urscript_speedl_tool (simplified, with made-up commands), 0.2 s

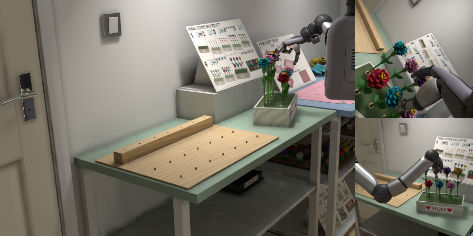R 429 303 1856, -20 96 18, -90 -25 35, 56, tips 13 5 104, 20 74 105, 5 74 106, -8 34 56. Base. Camera 1311, -1 27 96, 100 5 0

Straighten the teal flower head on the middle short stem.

speedl(in_tool([0.005, -0.009, 0.050, 0.00, -0.01, -0.04]), a=5)
rq_move(78)
set_thumb([0.000, 0.000, 0.000])
set_index([0.000, 0.000, 0.000])
set_middle([0.000, 0.000, 0.000])
set_ring([0.000, 0.000, 0.000])
set_base([0.000, 0.000, 0.00])
